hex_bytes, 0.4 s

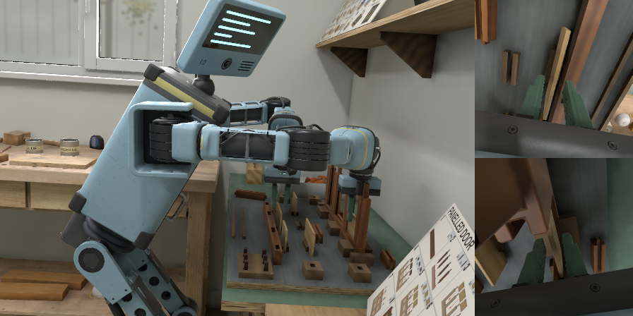R 370 385 1226, 0 100 0, 100 0 0, 23. L 164 402 1378, 0 100 0, -100 0 0, 26. Base. Camera 504, 1 18 98, 100 -6 0

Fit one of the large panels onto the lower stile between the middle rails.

8028027EE800800800C827FD8028887F681A7FFFFF800800800
